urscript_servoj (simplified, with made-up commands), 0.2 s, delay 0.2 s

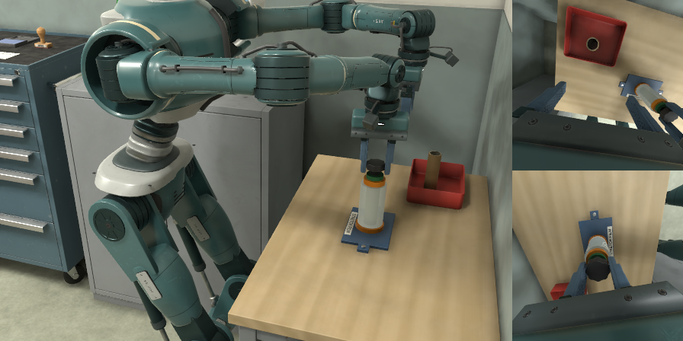R joints 97 11 -103 80 -81 80 -29, 488 -5 956, 0 0 -100, -99 -11 0, 38. L joints 91 37 -85 84 -90 96 -133, 528 196 1010, 0 0 -100, 0 -100 0, 110. Torso joints 408. Base. Camera 587 -1078 1469, -29 85 -44, 95 32 0
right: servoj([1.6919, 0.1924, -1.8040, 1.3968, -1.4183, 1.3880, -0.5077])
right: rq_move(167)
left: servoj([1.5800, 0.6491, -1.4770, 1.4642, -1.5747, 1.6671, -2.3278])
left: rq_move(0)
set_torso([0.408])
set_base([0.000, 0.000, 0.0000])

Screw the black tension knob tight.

right: servoj([1.7297, 0.1758, -1.8601, 1.3820, -1.3604, 1.3432, 0.4640])
right: rq_move(255)
left: servoj([1.5811, 0.6474, -1.4764, 1.4581, -1.5732, 1.6689, -2.3321])
set_torso([0.407])
set_base([0.000, 0.000, 0.0002])
